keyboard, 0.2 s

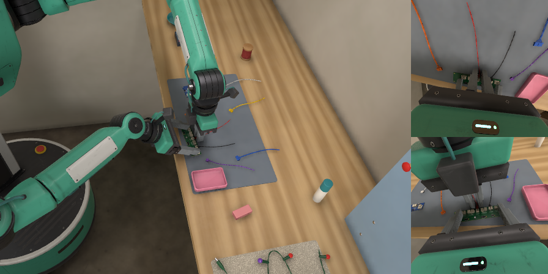R 42 854 647, 80 54 28, 33 0 -94, 85. L 69 856 663, -2 100 0, 34 0 -94, 10. Camera 870, 8 79 61, 99 -10 0

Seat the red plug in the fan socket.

L> r2
